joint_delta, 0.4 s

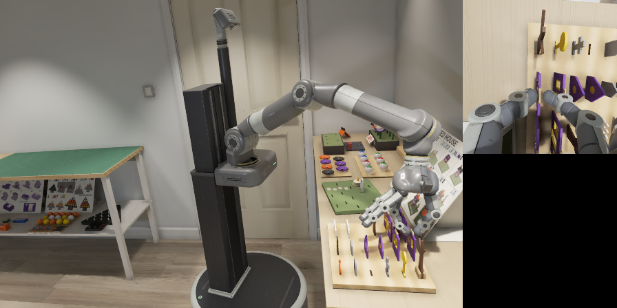R joints 12 55 -23 54 -18 81 117, 721 -344 101, -2 -25 -97, -97 -21 7, 7, tips 0 -16 175, 30 124 157, 0 14 178, -30 124 157. Torso joints 659. Base. Camera 685 -1289 649, -45 84 -31, 89 43 -12

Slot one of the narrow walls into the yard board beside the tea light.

R501503500499501498500493t500504500i500499501m500493499r500499501 B500500500
